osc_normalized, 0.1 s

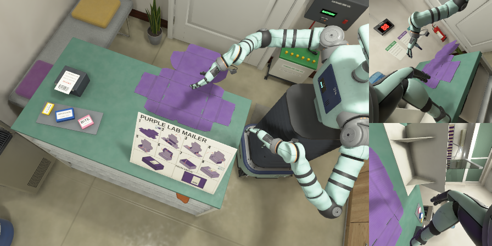R 676 -61 1088, 67 -18 -72, 45 87 20, 81, tips 13 -10 103, 18 89 104, 3 90 105. L 413 193 1020, 18 -19 -97, -68 68 -26, 81, tips 13 10 103, 18 -89 104, 3 -90 105. Base. Camera 822 567 2101, -8 -38 -92, -100 1 8

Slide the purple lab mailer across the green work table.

[-0.060, 0.000, -0.131, 0.084, 0.194, -0.097, -1.00, 0.000, 0.000, 0.000, 0.000, 0.000, 0.000, 0.000, 0.000, 0.000, 0.000, 0.000, 0.000, 0.000, 0.000, 0.000, -1.00, 0.000, 0.000, 0.000, 0.000, 0.000, 0.000, 0.000, 0.000, 0.000, 0.000, 0.000, 0.000]
